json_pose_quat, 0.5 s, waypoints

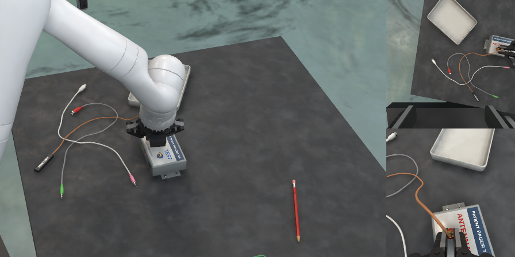R 537 -176 909, 18 47 -87, 92 -38 -1, 8. L 458 39 1180, 0 0 -100, 0 -100 0, 85. Camera 37 -1129 1903, 40 63 -67, 86 -51 4
{"right": {"position": [0.537, -0.176, 0.909], "rotation": [0.149, -0.804, -0.536, -0.211], "gripper": 0.008}, "left": {"position": [0.458, 0.039, 1.180], "rotation": [0.000, 1.000, 0.000, 0.001], "gripper": 0.085}}

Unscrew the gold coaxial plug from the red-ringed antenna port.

{"right": {"position": [0.544, -0.176, 0.910], "rotation": [0.197, -0.628, -0.733, -0.168], "gripper": 0.006}}
